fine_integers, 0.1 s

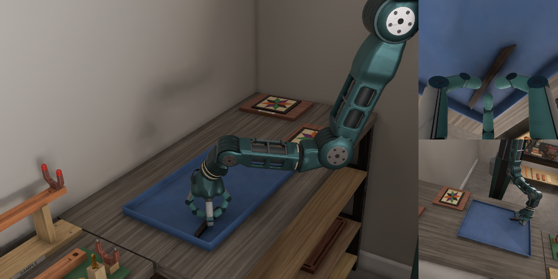R 455 224 22, -1 0 -100, -99 -13 1, 28, tips 0 -22 136, 19 11 137, -19 11 137. Base. Camera -191 1090 791, 53 -73 -43, -82 -57 -5
45481,22392,2182,23630,-20658,-84,2775,0,-2227,13648,1928,1113,13678,-1905,1100,13662,0,0,0

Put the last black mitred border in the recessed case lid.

45526,22307,1273,23597,-20814,-13,2812,0,-2269,13640,1942,1121,13703,-1859,1131,13667,2,0,4
